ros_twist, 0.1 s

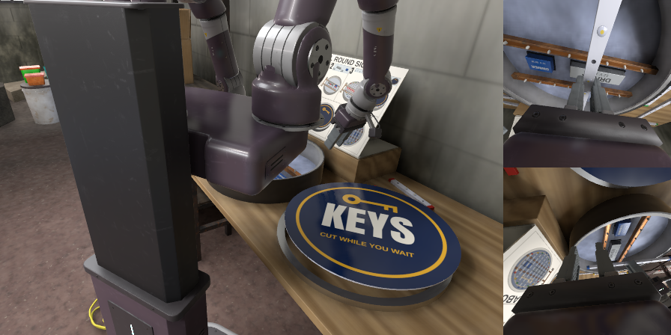R 442 -188 157, 19 42 -89, -91 42 0, 32. L 399 81 109, 27 -16 -95, 49 87 0, 17. Base. Camera -457 -403 530, 78 43 -46, 49 -87 2

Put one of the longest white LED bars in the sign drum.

right_twist: {linear: {x: -0.002, y: -0.233, z: -0.041}, angular: {x: -0.09, y: 0.06, z: -0.04}}
right_gripper: {position: 0.032}
left_twist: {linear: {x: 0.000, y: 0.000, z: 0.000}, angular: {x: 0.00, y: 0.00, z: 0.00}}
left_gripper: {position: 0.000}
cmd_vel: {linear: {x: 0.000, y: 0.000}, angular: {z: 0.00}}
